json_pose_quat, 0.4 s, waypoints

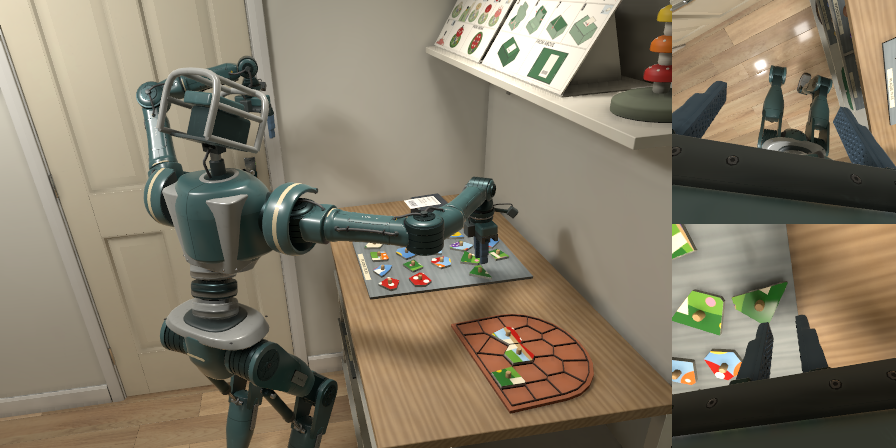R 397 -588 86, 3 -5 -100, -76 -65 1, 25. L 386 158 388, 0 0 -100, 0 -100 0, 110. Base. Camera -866 -915 834, 76 48 -44, 51 -86 -7
{"right": {"position": [0.397, -0.588, 0.086], "rotation": [0.016, 0.908, -0.418, 0.021], "gripper": 0.025}, "left": {"position": [0.386, 0.158, 0.388], "rotation": [0.000, 1.000, 0.001, 0.001], "gripper": 0.110}, "base": [0.000, 0.000, 0.000]}

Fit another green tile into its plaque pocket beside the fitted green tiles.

{"right": {"position": [0.493, -0.529, 0.067], "rotation": [0.005, 0.913, -0.408, 0.000]}, "left": {"position": [0.385, 0.158, 0.389]}}
